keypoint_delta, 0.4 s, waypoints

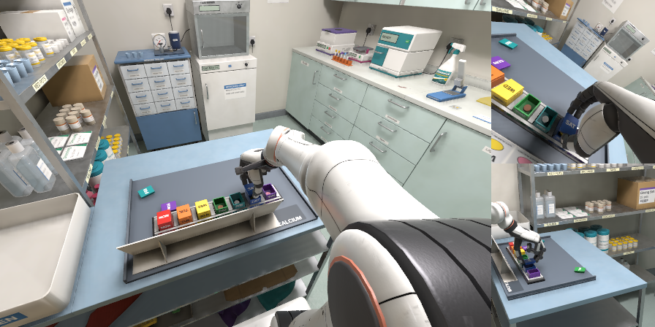R 22 548 537, -2 100 1, -37 -1 93, 47, tips 21 31 177, 33 100 178, 9 100 178, -15 60 80, -31 59 72. Base. Camera 632, 0 64 77, 100 0 0

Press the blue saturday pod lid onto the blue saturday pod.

R505501499497500513507501487t501513498i499494499m500493498r500500500l501500500 B500500500
